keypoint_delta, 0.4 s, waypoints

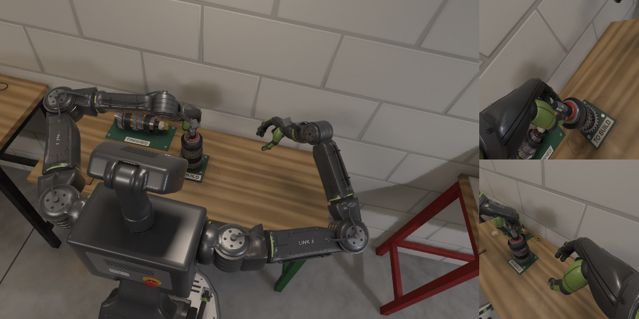R 177 834 707, -51 86 -6, -16 -2 99, 46, tips 15 17 124, 24 77 125, 6 77 126, -10 41 66, -21 39 60. L -67 902 785, 2 100 1, -57 1 -82, 9, tips 14 -29 125, 15 -63 124, 6 -44 71, -9 -40 63, -22 -39 57. Base. Camera 1895, 9 80 59, 99 -12 0

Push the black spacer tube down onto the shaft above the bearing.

R500500500501500496499500505t500501500i500500500m500500500r500500499l500500499 L501497502495500493501501501t500504500i500497500m500500500r500500500l500500500 B500500500
